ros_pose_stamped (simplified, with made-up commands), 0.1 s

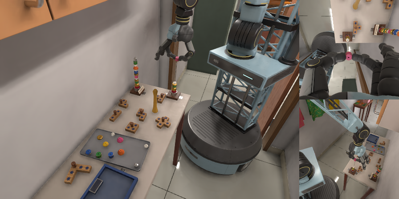R 444 -90 921, 2 -4 -100, 50 -87 5, 14, tips 0 -21 158, 30 95 176, 0 17 160, -30 94 176. Base. Camera 1022 551 1357, -42 -65 -63, -84 55 -1
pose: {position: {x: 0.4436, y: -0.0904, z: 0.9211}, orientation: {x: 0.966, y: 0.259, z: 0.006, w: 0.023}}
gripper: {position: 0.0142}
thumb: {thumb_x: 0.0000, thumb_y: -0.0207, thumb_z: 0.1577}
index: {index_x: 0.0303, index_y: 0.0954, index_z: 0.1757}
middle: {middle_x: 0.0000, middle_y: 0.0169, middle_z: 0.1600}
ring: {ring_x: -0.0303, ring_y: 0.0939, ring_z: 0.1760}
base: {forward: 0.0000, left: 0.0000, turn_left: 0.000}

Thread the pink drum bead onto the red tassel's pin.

pose: {position: {x: 0.4523, y: -0.0840, z: 0.9180}, orientation: {x: 0.966, y: 0.259, z: 0.006, w: 0.023}}
gripper: {position: 0.0003}
thumb: {thumb_x: 0.0000, thumb_y: -0.0179, thumb_z: 0.1563}
index: {index_x: 0.0303, index_y: 0.0951, index_z: 0.1759}
middle: {middle_x: 0.0000, middle_y: 0.0110, middle_z: 0.1578}
ring: {ring_x: -0.0303, ring_y: 0.0940, ring_z: 0.1759}
base: {forward: 0.0001, left: 0.0000, turn_left: 0.000}
